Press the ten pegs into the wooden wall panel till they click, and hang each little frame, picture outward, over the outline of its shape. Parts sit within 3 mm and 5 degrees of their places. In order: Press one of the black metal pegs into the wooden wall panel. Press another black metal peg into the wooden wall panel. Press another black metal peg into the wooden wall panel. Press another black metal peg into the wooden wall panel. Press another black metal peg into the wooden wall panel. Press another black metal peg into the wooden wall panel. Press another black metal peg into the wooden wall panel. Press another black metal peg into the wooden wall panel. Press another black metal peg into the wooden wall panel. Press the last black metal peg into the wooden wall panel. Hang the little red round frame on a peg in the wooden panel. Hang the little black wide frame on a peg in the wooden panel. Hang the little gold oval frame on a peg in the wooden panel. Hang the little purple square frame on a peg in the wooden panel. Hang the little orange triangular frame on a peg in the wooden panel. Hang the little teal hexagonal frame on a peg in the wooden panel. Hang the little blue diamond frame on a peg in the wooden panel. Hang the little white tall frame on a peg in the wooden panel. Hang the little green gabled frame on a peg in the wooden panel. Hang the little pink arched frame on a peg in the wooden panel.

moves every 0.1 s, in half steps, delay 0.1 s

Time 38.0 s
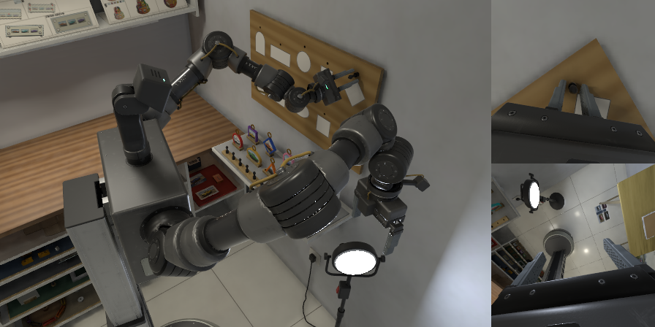C539 R570674398500600500538500407110e521607359 L590651550591479535538573444028e475626555

L479502488e497456453
L454504474e485470489
L431520466496498505500e477496530
L418538468490498509500e477530566
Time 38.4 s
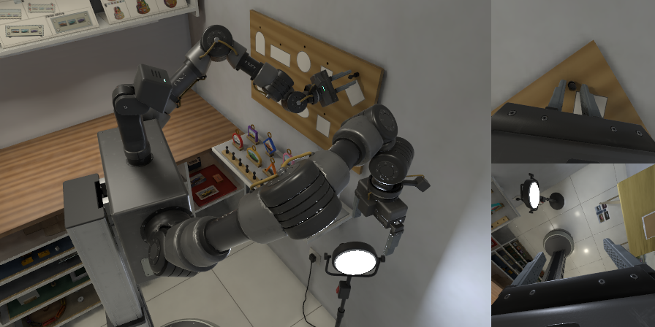C539 R570674398500600500538500407110e521607359 L584652546592479534538573444028e473619551

L424568480486498516500e486576590
L442592497480496523500e502616594
L452608509476494528500e514638577
L456610510476494528500e522632548
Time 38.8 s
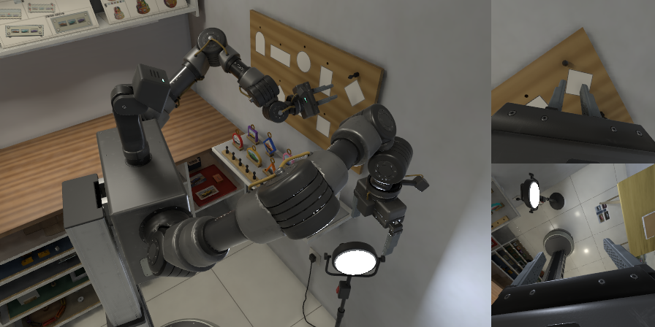C539 R569674398500600500538500407110e521607359 L570667543593495538530571436028e473639568

L456612510475494530500e523598520
L454610510475494530500e518540498
L450610510475494530500e510516495
L450610510475492530500e503520503
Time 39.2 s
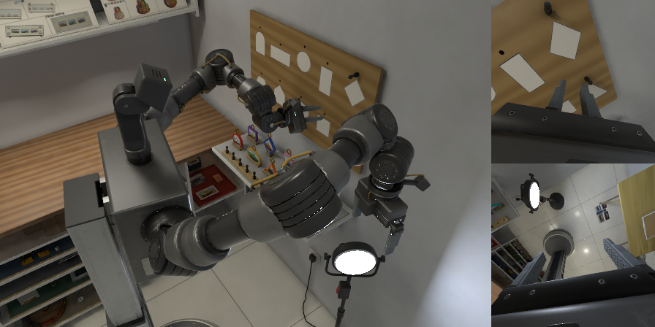C539 R570674398500600500538500407110e521607359 L561690545590521539518564425028e476651570

L452614511473492529500e497536514
L454614512473494529500e488540523
L452614509475494530500
L451610507475496530500
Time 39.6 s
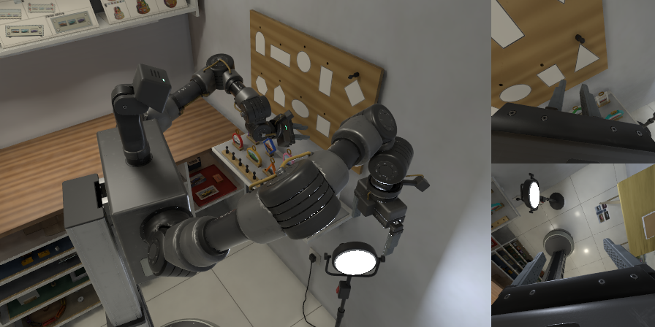C539 R570674398500600500538500407110e521607359 L551712547581545537510552415028e474659574

L450608504475496530500
L447608505475496530500
L447610505475496530500e468548531
L449608506475496530500
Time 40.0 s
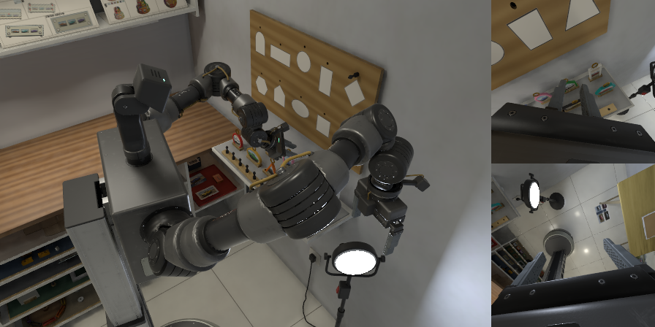C539 R570674398500600500538500407110e521607359 L540735547569566530504538407028e468670581

L450608504475496530500
L448608503473494529500
L451606502473494529500
L454606503475496530500
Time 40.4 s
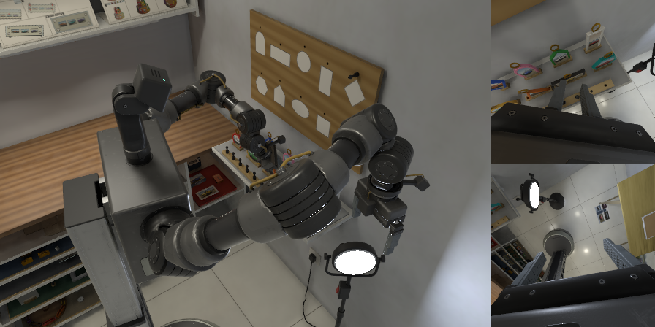C539 R570674398500600500538500407110e521607359 L530757548552583518501521402028e461681585

L468602502476496528500e484544505
L484596499476496526500
L499576497482498521500
L505556498487498514500
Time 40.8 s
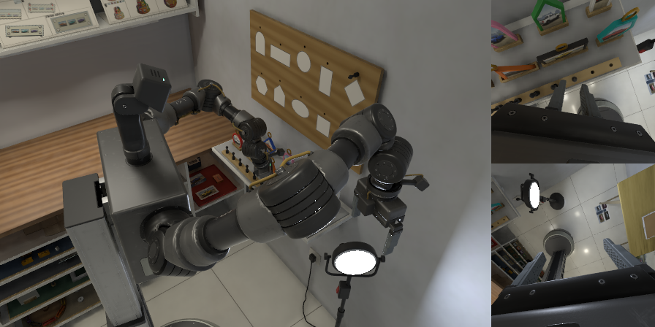C539 R570674398500600500538500407110e521607359 L525778549535594505502505400028e460690585

L505530498493498508500
hold
hold
hold
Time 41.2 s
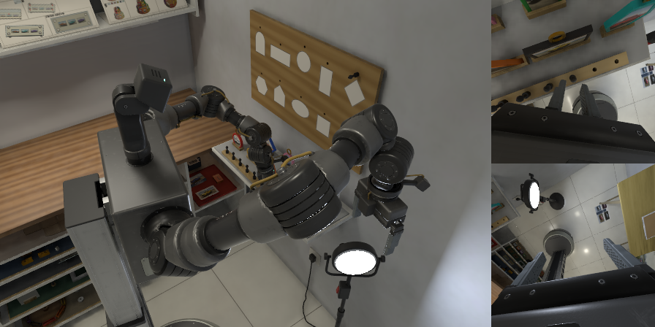C539 R570674398500600500538500407110e521607359 L525783548530595501503500400028e461693583

hold
hold
L510524501500500500496
L516546501499500497500
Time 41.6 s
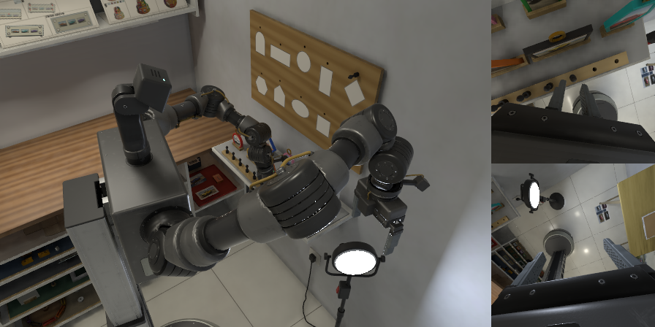C539 R570674398500600500538500407110e521607359 L526785548530595501503500400028e461693583

L516554501
L514542503
L508524501
hold
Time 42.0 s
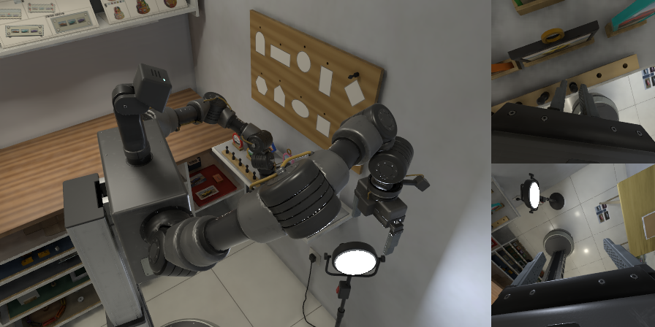C539 R570674398500600500538500407110e521607359 L529793549531595500503500400024e462699580

hold
L500500500500500500476
hold
hold
